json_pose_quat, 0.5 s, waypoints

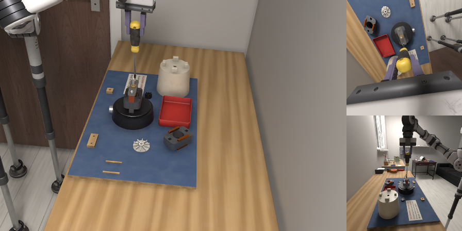R 641 51 326, 0 -1 -100, -98 -22 0, 32. Base. Camera 1122 -900 827, -26 75 -61, 92 38 8
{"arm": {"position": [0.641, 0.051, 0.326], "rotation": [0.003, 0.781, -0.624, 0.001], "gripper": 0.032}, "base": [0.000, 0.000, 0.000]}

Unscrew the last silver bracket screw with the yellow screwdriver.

{"arm": {"position": [0.642, 0.053, 0.326], "rotation": [0.000, 0.320, -0.947, 0.001], "gripper": 0.000}}
